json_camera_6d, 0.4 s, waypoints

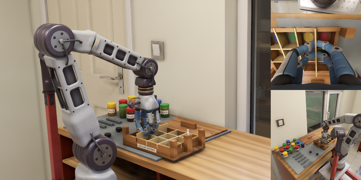R 47 160 1704, 5 97 22, -69 -13 71, 0, tips 18 -7 146, 18 7 146, -18 6 146, -18 -7 146. Base. Camera 601, -5 -97 -22
{"arm": {"position": [0.047, 0.160, 1.704], "rotation": [-0.718, 0.186, -0.671, -0.695, -0.128, 0.708], "gripper": 0.000, "thumb": [0.018, -0.007, 0.146], "index": [0.018, 0.007, 0.146], "middle": [-0.018, 0.006, 0.146], "ring": [-0.018, -0.007, 0.146]}, "base": [0.000, 0.000, 0.000]}

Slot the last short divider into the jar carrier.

{"arm": {"position": [0.044, 0.162, 1.707], "rotation": [-0.718, 0.186, -0.671, -0.695, -0.128, 0.708], "gripper": 0.000, "thumb": [0.018, 0.019, 0.129], "index": [0.018, -0.032, 0.118], "middle": [-0.018, -0.033, 0.117], "ring": [-0.018, 0.031, 0.120]}, "base": [0.000, 0.000, 0.000]}
